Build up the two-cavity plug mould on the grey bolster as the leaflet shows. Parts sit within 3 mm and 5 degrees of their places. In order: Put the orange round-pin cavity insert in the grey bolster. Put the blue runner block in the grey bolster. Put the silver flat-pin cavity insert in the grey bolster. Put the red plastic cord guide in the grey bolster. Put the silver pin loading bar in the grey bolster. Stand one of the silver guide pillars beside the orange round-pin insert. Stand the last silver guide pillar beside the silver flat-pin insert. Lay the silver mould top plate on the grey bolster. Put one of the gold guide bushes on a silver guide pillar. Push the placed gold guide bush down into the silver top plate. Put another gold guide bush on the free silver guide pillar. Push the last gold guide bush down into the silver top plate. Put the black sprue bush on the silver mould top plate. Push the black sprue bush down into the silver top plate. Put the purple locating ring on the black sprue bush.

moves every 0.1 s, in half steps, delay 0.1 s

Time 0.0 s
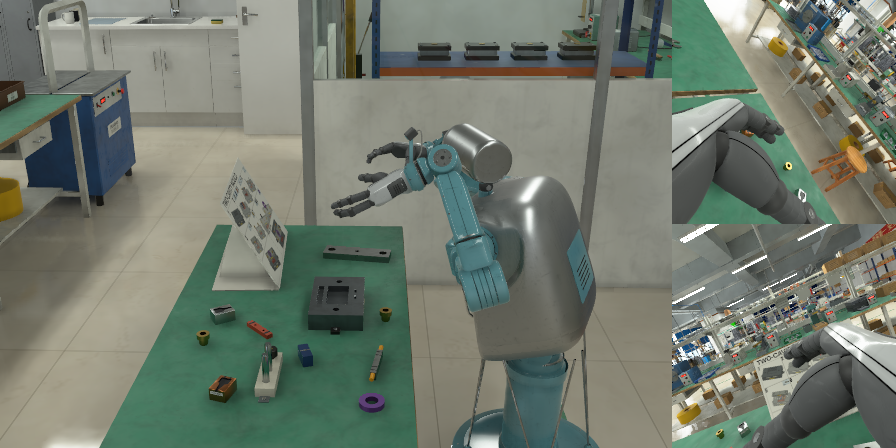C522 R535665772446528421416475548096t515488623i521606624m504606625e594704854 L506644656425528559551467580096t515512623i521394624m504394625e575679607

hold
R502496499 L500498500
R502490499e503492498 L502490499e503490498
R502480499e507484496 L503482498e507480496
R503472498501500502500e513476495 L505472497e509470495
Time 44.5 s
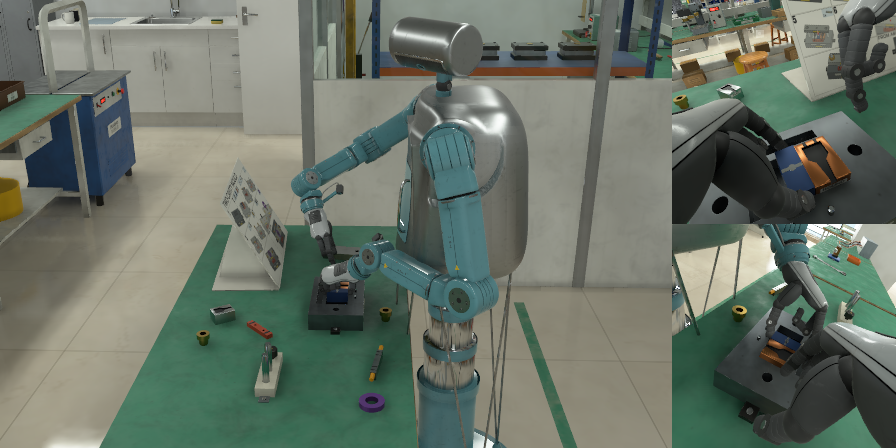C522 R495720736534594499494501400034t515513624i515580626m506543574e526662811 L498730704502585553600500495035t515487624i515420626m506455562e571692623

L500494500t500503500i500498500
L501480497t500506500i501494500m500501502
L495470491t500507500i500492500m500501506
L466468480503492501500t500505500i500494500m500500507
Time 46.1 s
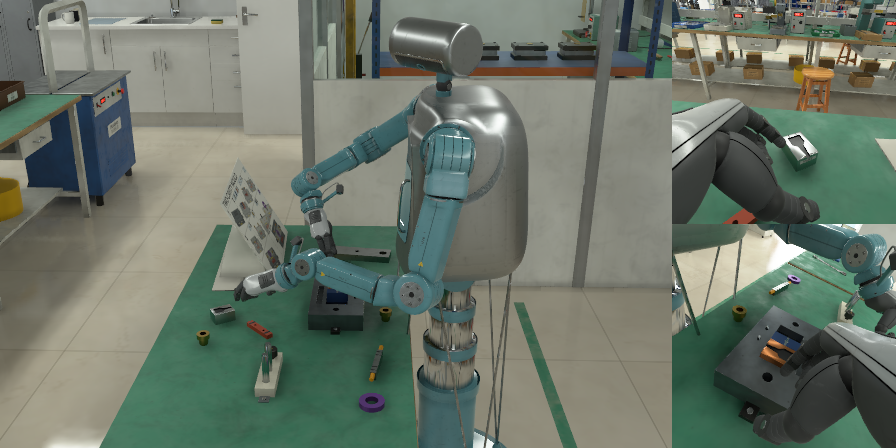C522 R495720736534594499494501400034t515513624i515580626m506543574e526662811 L442725687474572565593500537047t515496624i515411626m506456574e541693630

L434526494507484505500e454488524
L463518500504490502500e475494521
hold
L500500500
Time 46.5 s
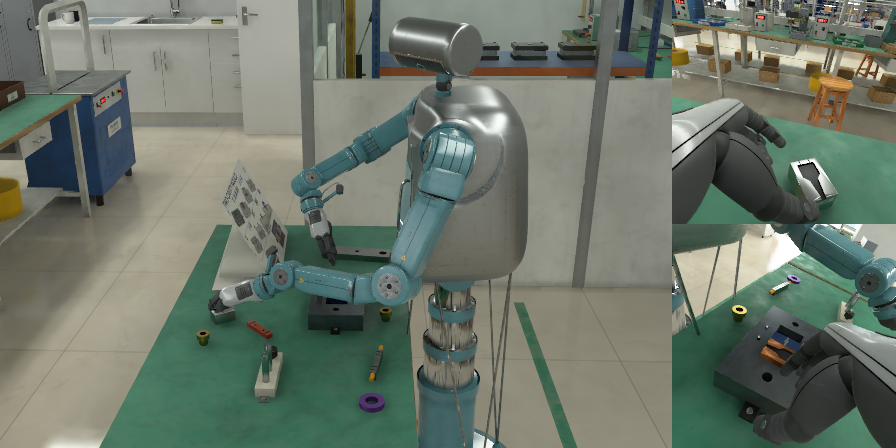C522 R495720736534594499494501400034t515513624i515580626m506543574e526662811 L427729685466568565588500547047t515496624i515411626m506456574e531690634

hold
hold
L492520514
L484536528
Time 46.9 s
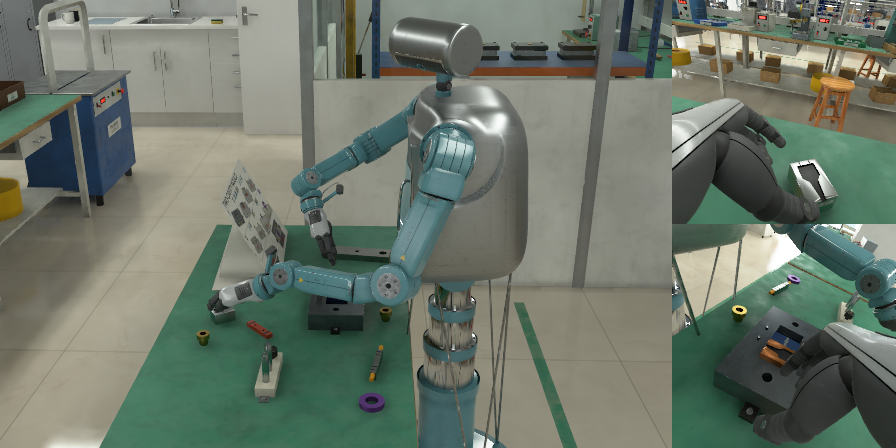C522 R495719736534594499494501400034t515513624i515580626m506543574e526662811 L427729685465568564588500547047t515496624i515411626m506456574e531690634

L480540534
L483534530
L489520518
L497508506
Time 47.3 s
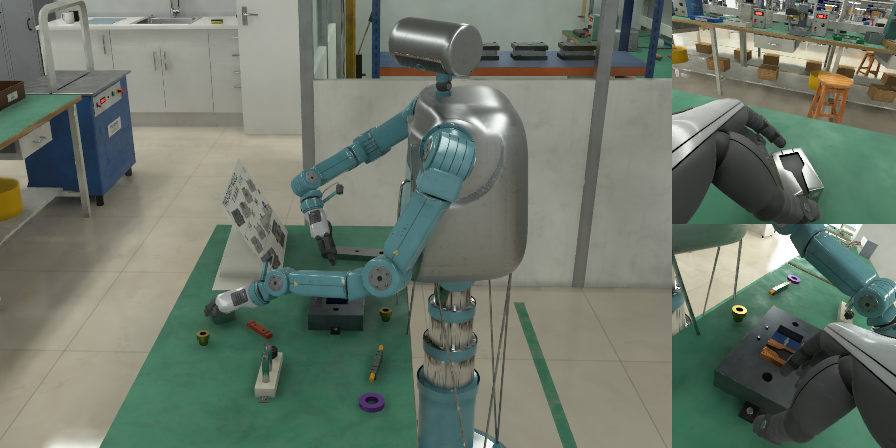C522 R495720736534594499494501400034t515513624i515580626m506543574e526662812 L423737692465568565588500547047t515496624i515411626m506456574e527689642

hold
hold
Lt500494500i500504500
Lt500489500i500510500
Lt500488500i500510500
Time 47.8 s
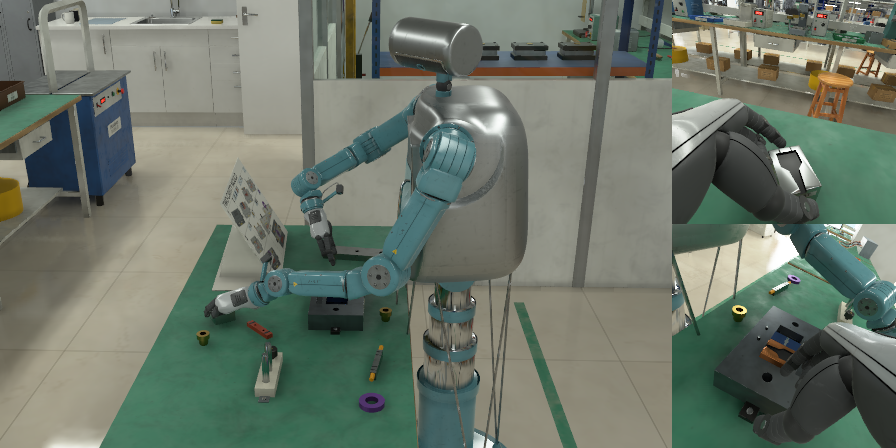C522 R495720736534594499494501400034t515513624i515580626m506543574e526662812 L423738692465568564588500547043t515493624i515414626m506456574e526689644

Lt500490500i500510500
Lt500497500i500502500
Lt501491499i501508499m500500497
Lt501484498i501515498
Lm500500497
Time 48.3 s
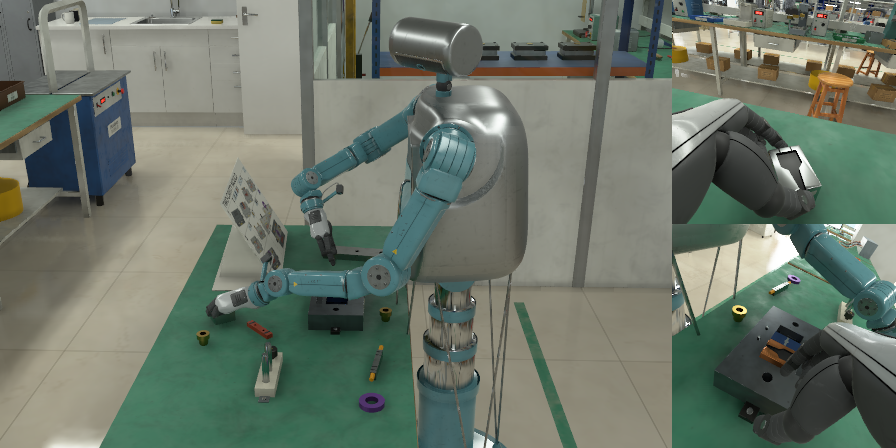C522 R495720736534594499494501400034t515513624i515580626m506543574e526662812 L423738692465568564588500547034t515486624i515420626m506456572e526689644

L500494500t501481497i502518497m500500497
L500482500i502518497m500500497
L516466500500504500500m500500497
L547450501500512500500m500500497
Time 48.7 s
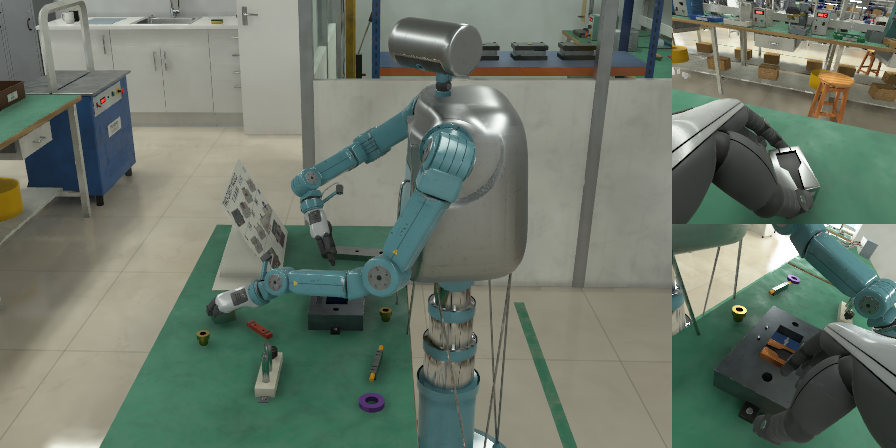C522 R495720736534594499494501400034t515513624i515580626m506543574e526662812 L424736692466568564588500547033t514486624i515420626m506456568e527689643

L579446501500520500500
L596450503500522500500t503482497m500500497e557510422
L604460505500524500500e558504423
L607466506502524499500e556500429
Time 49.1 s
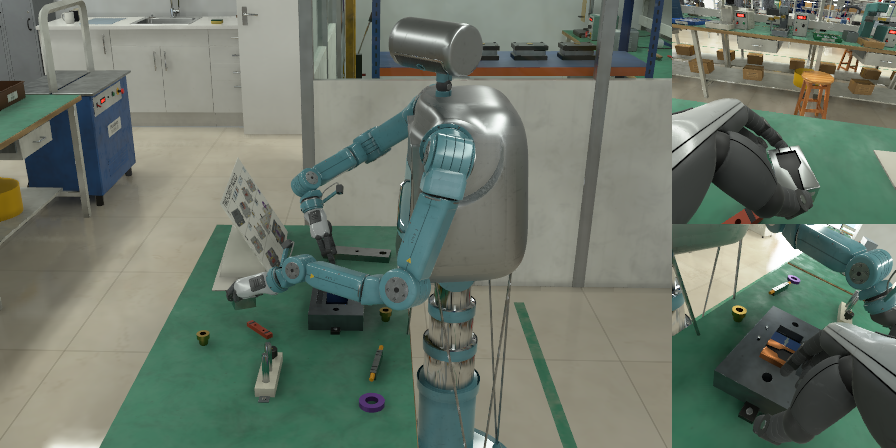C522 R495719736534594499494501400034t515513624i515580626m506543574e526662812 L440726692474569568593500536033t514485624i515420626m506456565e536692631

L607468506503524501500t504482497m500499498e555494432
L609470505503524501500e553488435
L609474505500524500500e550484439
L609476505500524500500e549482440
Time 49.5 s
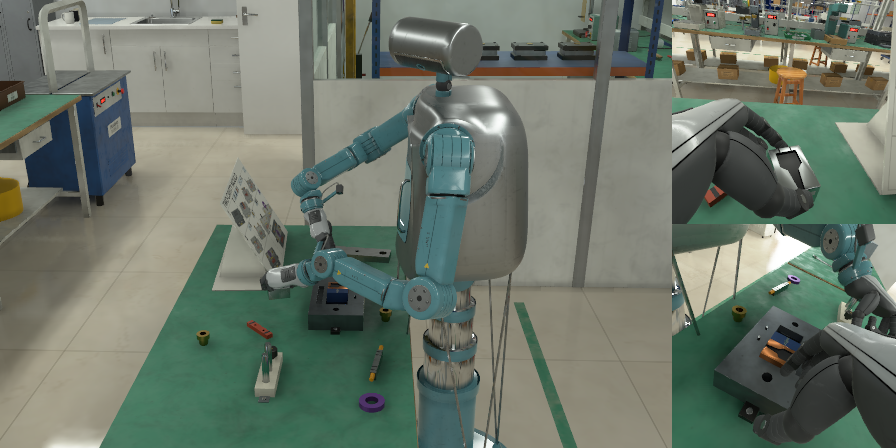C522 R495719736534594499494501400034t515513624i515580626m506543574e526662811 L463720693486569571598500519033t515486624i515420626m506455563e548691617

L608480503502524499500e548478443
L609484505502524499500e547474445
L604492505500522500500e542474453
L593504505500520500500e537474460
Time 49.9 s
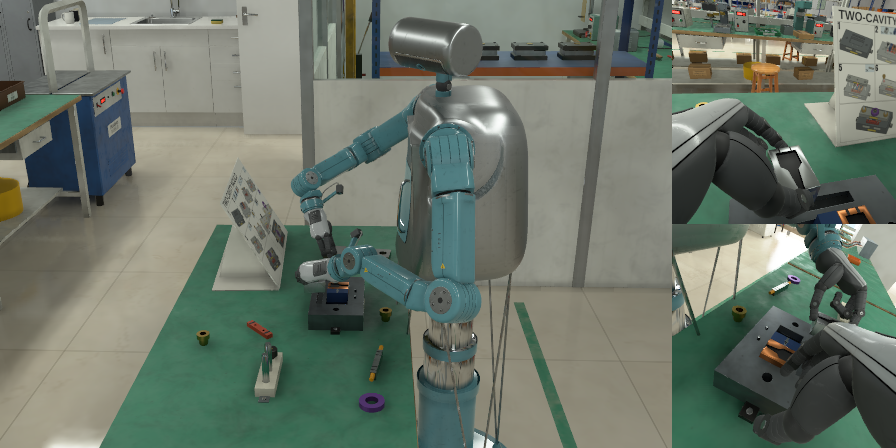C522 R495719736534594499494501400034t515513624i515580626m506543574e526662812 L486717694498569573600500503033t515486624i515420626m506455563e559687606

L565514502502516499500e526482473
L531518501e512492489
L507514501
L499506498
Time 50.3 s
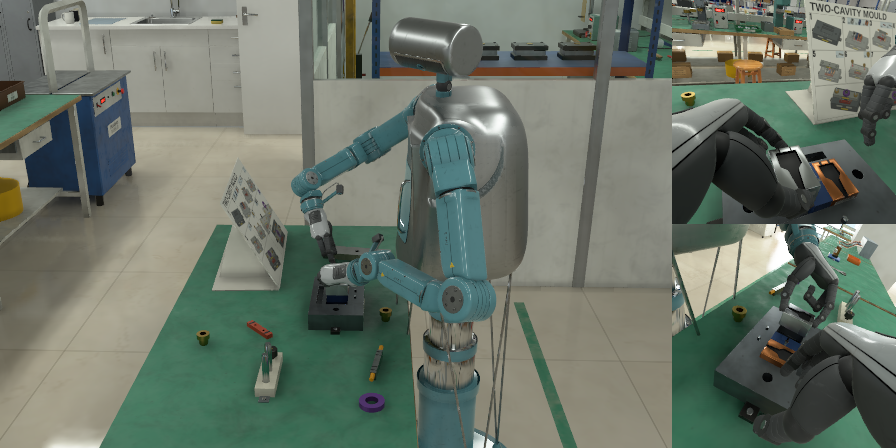C522 R495720736534594499494501400034t515513624i515580626m506543574e526662812 L498720695504568573600500494033t515486624i515420626m506455563e565683600

L499500498
hold
hold
L500506500
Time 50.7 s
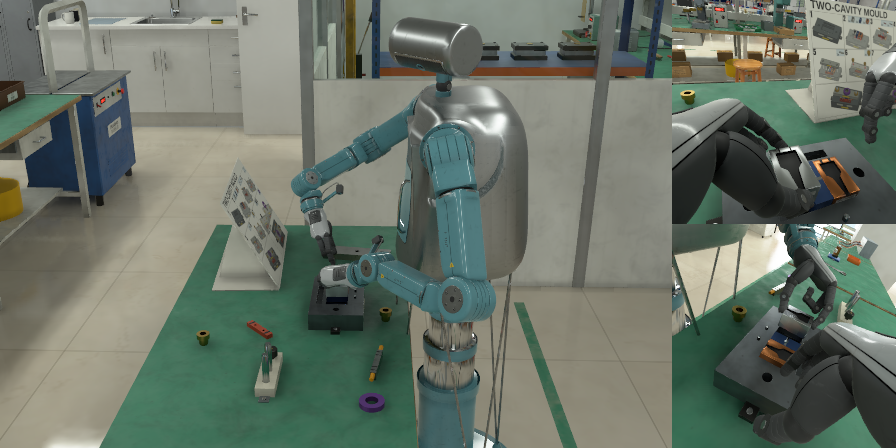C522 R495720736534594499494501400034t515513624i515580626m506543574e526662812 L498721695505568573600500494033t515486624i515420626m506455563e565683600

L500514500503498501500
L500516500
L500514500
L499512503
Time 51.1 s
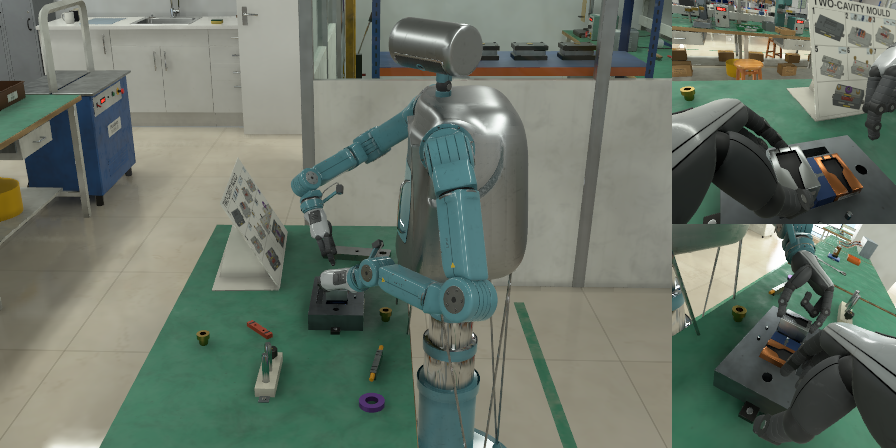C522 R495720736534594499494501400034t515513624i515580626m506543574e526662812 L498723695504568574600500495033t515486624i515420626m506455563e566684601

L500512504
L500512504
L500514500
L502514499
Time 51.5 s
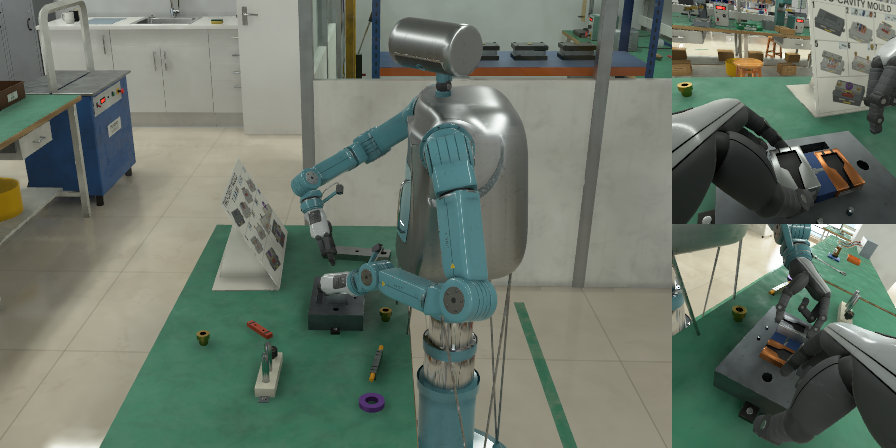C522 R495720736534594499494501400034t515513624i515580626m506543574e526662812 L498727696504568574600500495033t515486624i515420626m506455563e566685603

L500514500
L500514500
L500508500
L502504499
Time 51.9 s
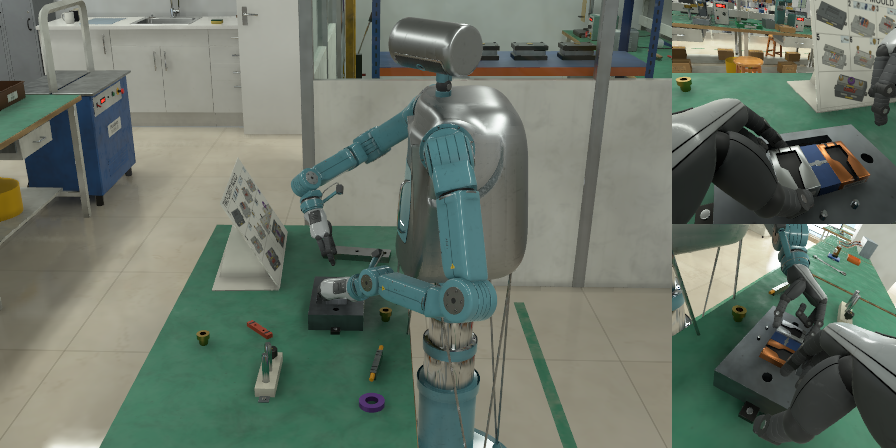C522 R495720736534594499494501400034t515513624i515580626m506543574e526662812 L498730696504567574600500495033t515486624i515420626m506455563e566685603

hold
hold
hold
L500498500
R501488513 L500500500t501491499i500509499
